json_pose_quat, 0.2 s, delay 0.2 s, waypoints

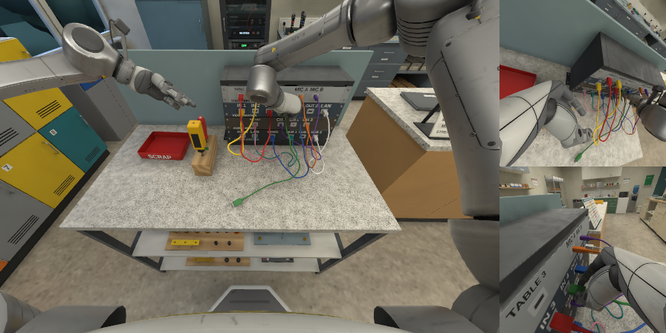R 735 -138 1060, 59 0 -81, -3 -100 -2, 7, tips 15 32 135, 17 62 136, 7 49 68, -11 47 60. L 612 186 1167, -32 -85 -42, -81 1 59, 16, tips 15 -28 134, 16 -74 135, 7 -47 81, -11 -43 71. Base. Head 0 48. Camera 135 2 1412, 67 0 -74, 0 -100 0
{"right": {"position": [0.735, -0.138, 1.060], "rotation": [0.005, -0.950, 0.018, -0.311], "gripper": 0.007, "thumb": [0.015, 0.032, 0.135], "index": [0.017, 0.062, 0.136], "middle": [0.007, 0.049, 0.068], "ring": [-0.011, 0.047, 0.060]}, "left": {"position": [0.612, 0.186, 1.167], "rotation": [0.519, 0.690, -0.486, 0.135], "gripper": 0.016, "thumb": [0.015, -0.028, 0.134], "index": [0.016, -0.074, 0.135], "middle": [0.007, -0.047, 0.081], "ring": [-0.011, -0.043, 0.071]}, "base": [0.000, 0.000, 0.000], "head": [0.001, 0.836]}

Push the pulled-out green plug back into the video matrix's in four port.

{"right": {"position": [0.739, -0.138, 1.060], "rotation": [0.001, -0.948, 0.016, -0.317], "gripper": 0.000, "thumb": [0.020, 0.067, 0.121], "index": [0.024, 0.029, 0.119]}, "left": {"position": [0.613, 0.187, 1.167], "rotation": [0.515, 0.695, -0.483, 0.139], "thumb": [0.014, -0.028, 0.135], "ring": [-0.011, -0.044, 0.071]}, "base": [0.000, -0.001, 0.000], "head": [0.001, 0.833]}
